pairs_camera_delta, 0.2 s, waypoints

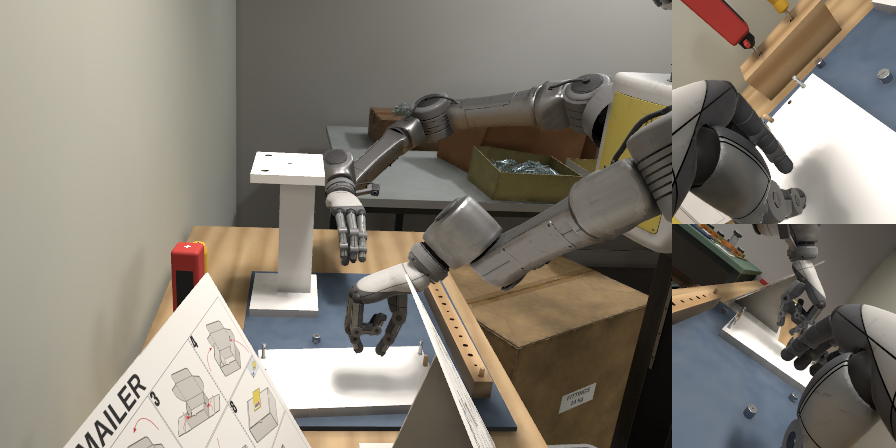R 34 67 1249, -1 99 -14, 14 -13 -98, 98, tips 9 -6 134, 25 109 135, 7 108 136, -11 109 131. L 52 186 949, -12 97 23, 99 13 1, 7, tips 16 -34 134, 16 -68 136, 7 -47 80, -11 -44 71. Base. Camera 590, 6 -94 -35

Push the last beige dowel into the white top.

R: position x=+0 y=+0 z=+0 grip=+1 thumb thumb_x=+0 thumb_y=-1 thumb_z=+0 middle middle_x=+0 middle_y=+0 middle_z=+0 ring ring_x=+0 ring_y=+0 ring_z=+0 | L: position x=+26 y=+2 z=+1 rotation rx=-1.7 ry=+9.0 rz=+3.4 grip=+1 thumb thumb_x=+0 thumb_y=+0 thumb_z=+0 index index_x=+0 index_y=+0 index_z=+0 ring ring_x=+0 ring_y=+0 ring_z=+0 | base forward=+0 left=+0 turn_left=+0.0
